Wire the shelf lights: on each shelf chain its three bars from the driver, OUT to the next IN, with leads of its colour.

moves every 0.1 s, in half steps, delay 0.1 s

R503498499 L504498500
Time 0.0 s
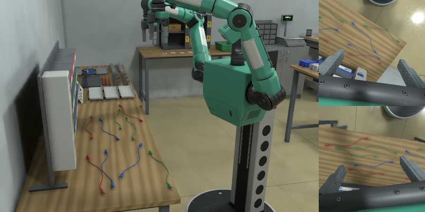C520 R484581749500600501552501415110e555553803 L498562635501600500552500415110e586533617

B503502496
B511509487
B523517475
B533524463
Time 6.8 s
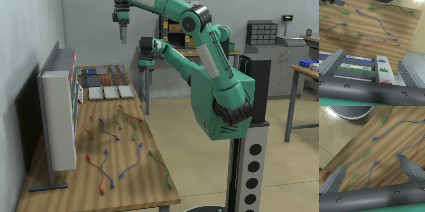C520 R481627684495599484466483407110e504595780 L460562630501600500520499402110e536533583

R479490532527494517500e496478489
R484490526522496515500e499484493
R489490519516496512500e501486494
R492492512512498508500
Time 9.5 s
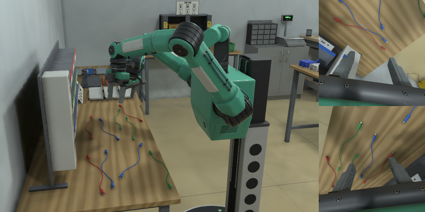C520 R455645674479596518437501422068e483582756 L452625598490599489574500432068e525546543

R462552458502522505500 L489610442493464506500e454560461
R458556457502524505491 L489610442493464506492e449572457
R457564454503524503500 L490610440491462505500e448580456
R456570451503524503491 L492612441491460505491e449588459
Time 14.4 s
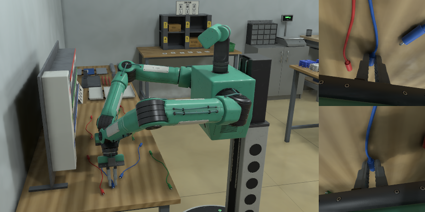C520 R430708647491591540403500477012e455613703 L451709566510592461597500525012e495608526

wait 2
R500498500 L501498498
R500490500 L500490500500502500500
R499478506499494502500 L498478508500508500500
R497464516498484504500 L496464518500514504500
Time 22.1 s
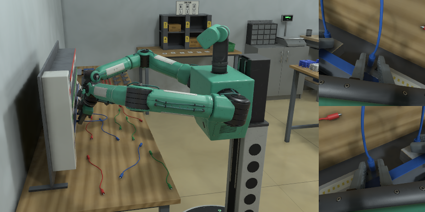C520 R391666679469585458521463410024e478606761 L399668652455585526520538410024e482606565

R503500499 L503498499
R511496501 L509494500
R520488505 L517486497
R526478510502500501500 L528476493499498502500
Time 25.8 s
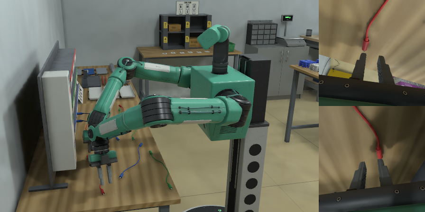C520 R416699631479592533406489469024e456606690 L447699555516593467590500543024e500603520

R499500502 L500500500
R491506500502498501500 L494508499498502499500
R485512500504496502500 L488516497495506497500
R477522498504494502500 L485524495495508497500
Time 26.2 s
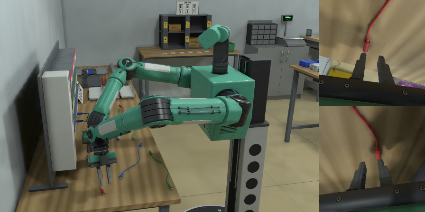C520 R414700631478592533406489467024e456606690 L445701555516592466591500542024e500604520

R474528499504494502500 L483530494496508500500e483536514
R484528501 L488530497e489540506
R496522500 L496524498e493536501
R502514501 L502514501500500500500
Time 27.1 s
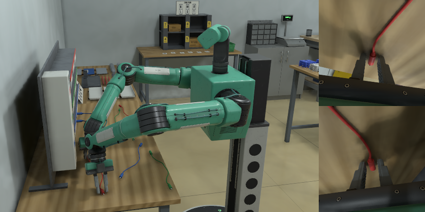C520 R410707631476591535407489464024e456612685 L442709554516591462593500538024e497612522

hold
hold
R497502501
hold
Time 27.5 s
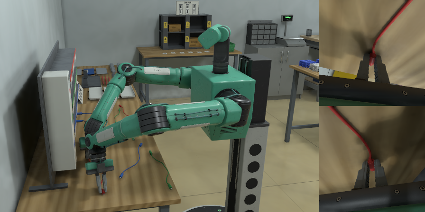C520 R410707631476591535407489464012e456613685 L443709554516591462593499538011e497612523

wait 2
R499498502 L500498500
R501492503 L500492500499502502500
R503476503500496500500 L502476501499506502500
R508456506499490502500 L505456504499512502500
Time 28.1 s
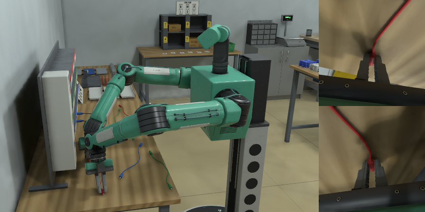C520 R410707631476591535407490464012e456612686 L442708554515591462593500537011e497612522

R513436510498480504500 L507434510498522504500
R516422512497474505500 L506420511497532507500
R516410514497466505500 L505408513496542509500
R517404517497462505500 L506402516498548510500
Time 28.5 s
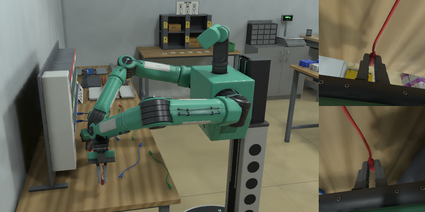C520 R412692633468590528415486449012e458598696 L443693556503591459598504518011e502600519

R519400516496460505500e523432566 L504398520499550511500
R521400512494460504500e526438567 L502398523499550511500e541444479
R519402511494460504500e526450567 L499400526501550512500e542448480
R516402508494460504500 L498400528504550511500
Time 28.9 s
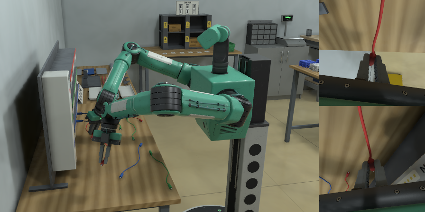C520 R416670635457589513436480426012e464584712 L443671560480590462597513479011e512587513

R517400501494460504500 L495400529505550509500
R516400499494460504500 L492400532504550511500
R515402496494460504500 L490400535504548511500
R511400494493458501500e526482549 L487398538507550510500e532480484
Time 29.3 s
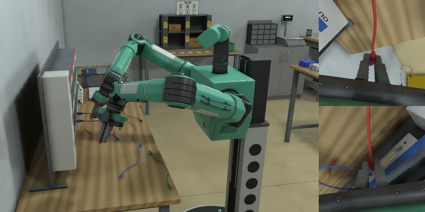C520 R419651636453588497458475413012e469578723 L442652566463589475584520449011e519582509

R507402490493458501500e523488541 L482400538507550508500e526486488
R500400485491458500500e515496534 L476400537507550508500e517494492
R491406482491460500500 L465406537508550506500e501502498
R481414478492460498500 L455414534509550504500e488508503
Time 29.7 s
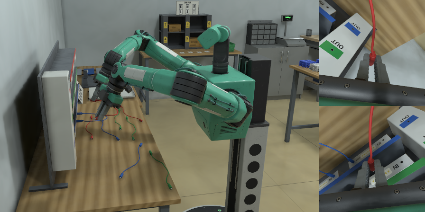C520 R420629633456587477488469406012e474575733 L437630574452587496557528423011e526578506

R472430476494464499500 L450430527509544504500e478512510
R467446476494470499500 L449446520509538504500
R474466479496478500500 L460464515505528503500
R483480485497486501500 L474480508503518503500
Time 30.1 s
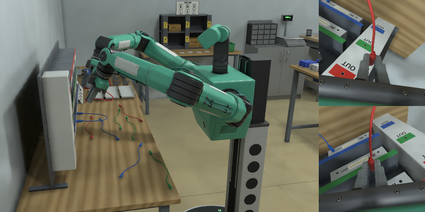C520 R414613628465585461513464408012e472577733 L426615580452586519528536411011e522580508

R494490493499492502500 L489490504
R500494500
hold
hold
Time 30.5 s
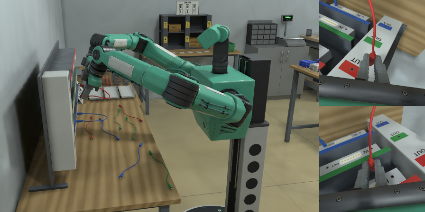C520 R412611626467585458520463409012e471578731 L423612581453585524520537409011e520581509

R501496494 L497496507
R499490482 L491492515
R497482468 L483486527
R494478460 L476482533
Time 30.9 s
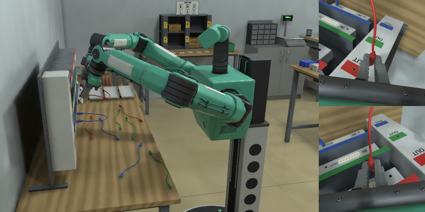C520 R411610625467585458520463409012e471578729 L421611583453585524520537409011e518581510

R493480464 L476484528500502500500
R490486473 L479488521
R490492484 L482492509
R487496494 L485496500
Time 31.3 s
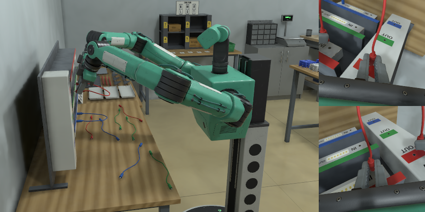C520 R409606617467585458520463409012e469576721 L416609589453585525520537409011e513579517

R487498499498500499500 L487498499
R487500499 L487498499
R486500498 L486500496
R485500500 L483500494
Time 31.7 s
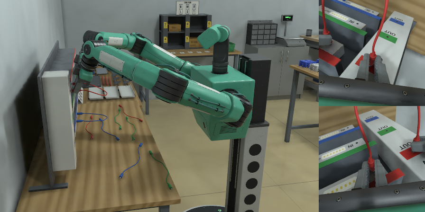C520 R406606616468585457520462410012e468577718 L412608589453585525520537409011e511580519

R480502500 L479502493
R477502498 L476502491
R478502499 L476502491
R480502500 L478502490
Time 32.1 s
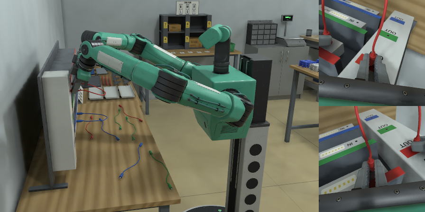C520 R404606615469585457520462410012e467578716 L411608588454585525519537409011e509581520

hold
L480502491500496504500
hold
hold
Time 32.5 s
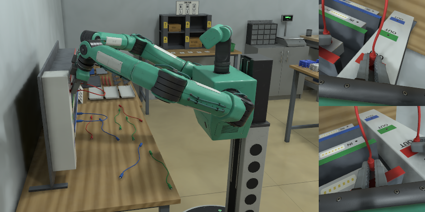C520 R404606615469585458520462410012e467579715 L410608588455586525520537409011e508582521

R488500501499502502500 L489502495499498502500
R497498501500500500500 L498500499500500500500e506490501
R504498502e506492507 L504500500e508490497
R509498504e507492510 L510500502
hold
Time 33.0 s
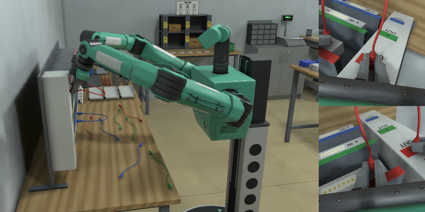C520 R404606615470586458520462410012e467578716 L410608588456586526520537409011e509580521

hold
hold
R505496503500500500500 L505496503500500500500 B500500500
hold
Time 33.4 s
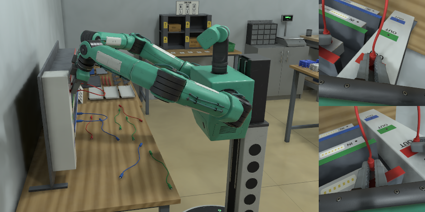C520 R404606615469585457520462410012e468577717 L410608588455585526519538409011e510580520

hold
hold
R504498502 L504498502
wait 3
R504498502500500500512 L504498502500500500513
hold
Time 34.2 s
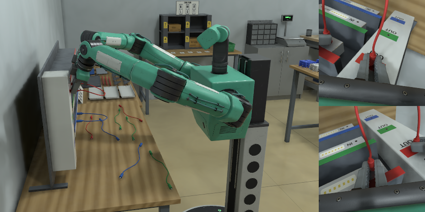C520 R404606615469585457520462410012e467577717 L410608588455585526520538409011e510580520

hold
hold
R504498502 L504498500
R511494505 L511494501
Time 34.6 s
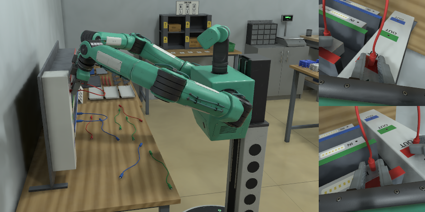C520 R404606616469585457520462410024e467577717 L411608588455585526520538409024e510580520

R518488508 L521490498498500499500
R527482513500502500500 L530482496
R535480519500506500500 L541478493500498500500
R552484526502516501500 L556482488498492499500
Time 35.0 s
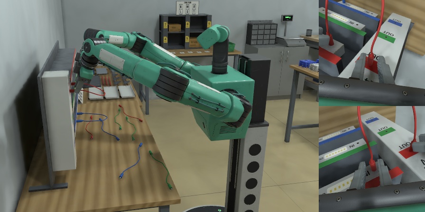C520 R408603618469585457519462410024e469576720 L415606588455586525520537409024e512579518

R565492535506526501500 L567490483496486498500
R576510544508536502500 L578508479494480499500
R581530549508544502500e539458529 L582530476493474497500e547484469
R579552552509550500500e536462521 L574550479493472497500e540486476
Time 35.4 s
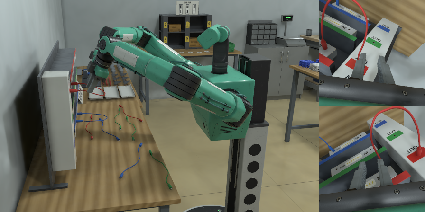C520 R423604626460586469499466406024e475569727 L430606583453587516532533411024e521576511

R573566556510552498500e526472510 L564562481491472496500
R563580558509552495500e519480502 L553576485492470494500
R557584557509550495500 L544582490492470494500
R558588556509552495500 L539586492492472494500
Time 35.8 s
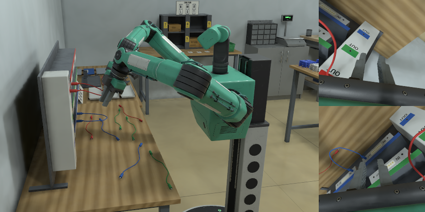C520 R440622639454589495458473413024e483561731 L445624579454589498554526420024e528574507

R556588555509552495500 L534586494493472492500
R555590552507552494500e490498473 L530588496494470493500e472506518
R552592549506552492500e486502469 L527590499494470493500e465506523
R549592547506552492500e478512468 L522590504494472493500e456512528
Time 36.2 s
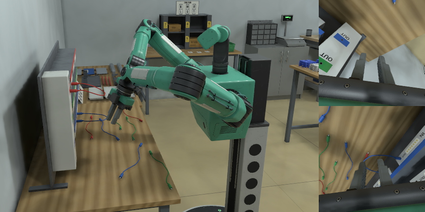C520 R450640649459590515430480432024e482560728 L451641578460590485570520431024e525575509

R548594544506552492500e471522467 L519592507494472493500e449520534
R548594540504552491500e467530467 L515594509495472491500e445524538
R548594535504550491500e464536468 L515594511495470491500
R547596533502550492500e462544472 L515594516495470491500
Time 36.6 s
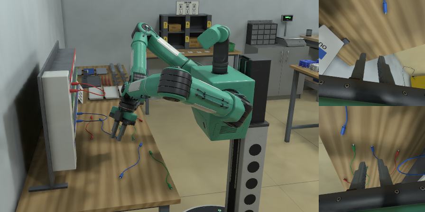C520 R461662658475591532408488464024e477564721 L454662579470592473584512447024e515578516

R544594529502550492500e457558482 L513594519495472491500
R543594526500552491500e451586501 L510596520495472491500
R540594523500550491500e452596513 L508592521497472492500
R535584519500544491500e461598522 L507584523499474493500
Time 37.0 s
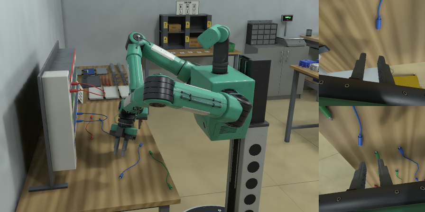C520 R471686664499592539400496506024e465582718 L457686583485592464595504470024e499590529

R529568513499538493500e473580525 L507570519499480493500
R521546507497526497500e485552517 L506548511500486496500
R514528504498516499500e492528507 L506526507501492498500
R508512502 L505510504500496500500
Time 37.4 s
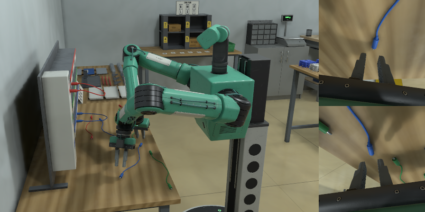C520 R475697667510592538404500526024e461594721 L457697586493592462598500481024e493597534

L502502501
hold
hold
hold
hold
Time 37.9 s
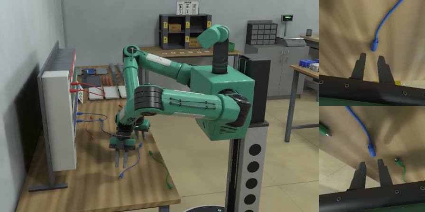C520 R475698667511592537404500528024e461595722 L458698587493592461598500482024e493598534

R503498499
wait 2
R501500498
R501508498501498498500 L503508499500502500500
R499518497501494498500e491532500 L505520498
R496530498500494500500e489550506 L505534498500504500500
R496536498500494500500e489546499 L505540498500504500500
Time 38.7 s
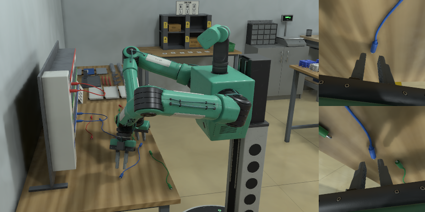C520 R475700666511592538403500526024e460598721 L458700586493592462598500481024e492599535

R500532500e492530494 L503534497
R503524499e494518493 L503526499
R503516499 L503514499
R500508500 L503508499
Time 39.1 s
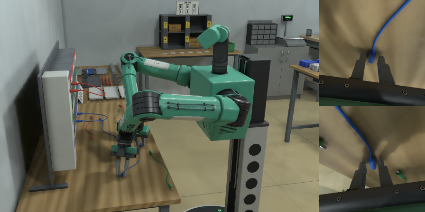C520 R475707666510592538403501523024e458605721 L458708586492592462598500479024e491604535

R500504500
hold
R500504500500500500476 L502502501500500500476
hold
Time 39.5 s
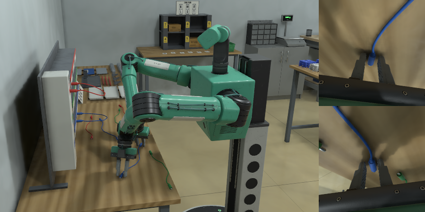C520 R475708666510592539403501523024e458606720 L458709586492592462598500479024e490605535

L500502500
hold
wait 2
R502500501 L500498500
R502494501500498500500 L500492500
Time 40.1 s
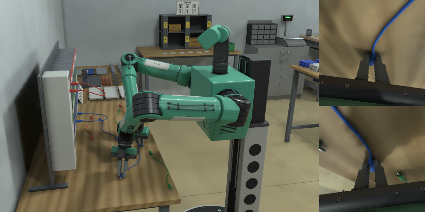C520 R474708666510592539403501523012e458606720 L458709586492592462598500479012e490605536

R496482498499494502500 L501480498502504501500
R491468496501488503500 L502468496501508503500
R481458493502476505500 L497460492500514504500
R472456489502464505500 L492456490501520507500
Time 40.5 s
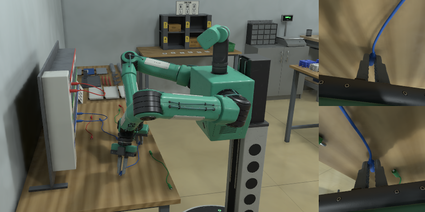C520 R473703666506592539401499516012e459603720 L458704586489592463597501475012e492602534

R460456486501456507500 L486456487503524508500
R450458484500450509500 L482456483503528508500
R446460479498448510500e510464493 L477460483503530508500
R446464475498448510500 L474464484504530511500
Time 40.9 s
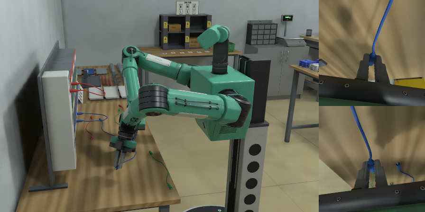C520 R461693662484592537403492477012e461593719 L453694582476592469589508454012e499594526

R443466471498448510500 L472464485506530511500
R441468470496448509500 L473466487505530509500
R440466468494448508500 L471466491506530507500
R442468464492448507500 L469468495507530508500
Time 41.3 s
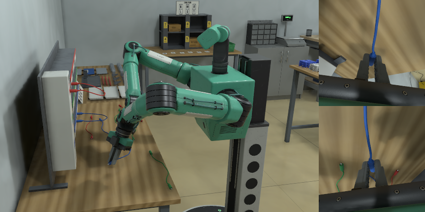C520 R449687656467591526418486445012e462589720 L448687579465591479577515438012e504592520

R443470461492448507500e510490522 L469470496507530508500
R442470458492448507500e509492524 L469470496507530508500
R443472456490448507500e507500523 L468470498507530508500
R445474457491448505500 L465472499507530508500
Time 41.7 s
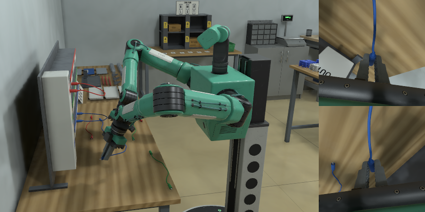C520 R436680647456590504447478418012e465587725 L440681578456590493559523423012e510591513

R446474455490448502500 L463474503508528506500
R445474452490448502500 L463474505509528504500e510504489
R446476451490448502500 L462476507509530504500
R448478451488448501500 L460476506509530504500
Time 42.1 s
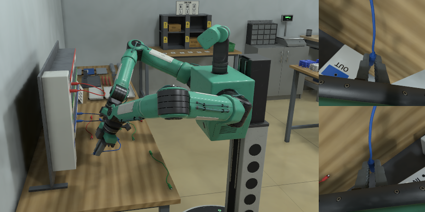C520 R424675637456588480483470406012e466589730 L432676579453588509540531414012e514592508

R454482457489454499500 L463482505507526503500
R462484463491460500500 L466484506507522503500
R473488472494470499500 L477488507505516503500
R483492483496482500500e493514492 L488492503504510502500
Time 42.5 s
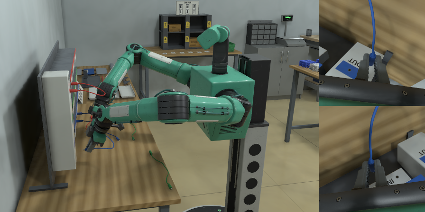C520 R413671627467586460515463408012e464595731 L423672581455586524522537410012e514596507

R494494493497492501500 L495496502
hold
L504498502
hold
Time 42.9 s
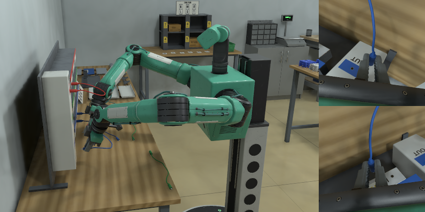C520 R412670626468585458519462409012e464595730 L422672581455585526520538410012e514597507

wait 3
R504500502
L502498501500502500500
hold
hold
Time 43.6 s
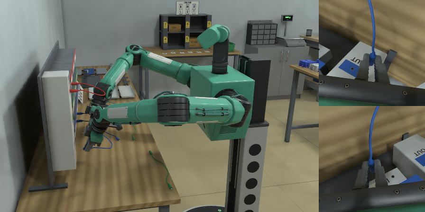C520 R412671627468585458518462409012e464595730 L422672581455585526519538409012e514597506

hold
R502494492 L498496508
R498490481500498500500 L492492518
R495484467 L485488528
R493480459 L478484534499498502500
